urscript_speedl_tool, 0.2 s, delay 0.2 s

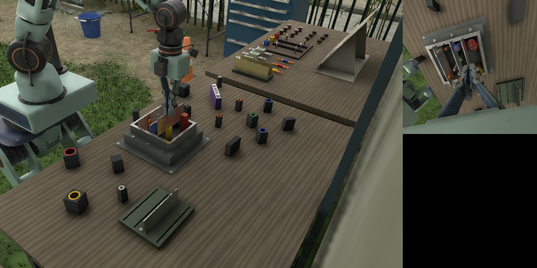R -72 513 798, -2 100 -3, 83 0 -56, 1. Base. Camera 660, 3 60 80, 100 -5 0

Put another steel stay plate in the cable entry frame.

speedl(in_tool([0.003, -0.001, 0.003, 0.00, 0.00, 0.00]), a=5)
rq_move(255)
set_base([0.000, 0.000, 0.00])
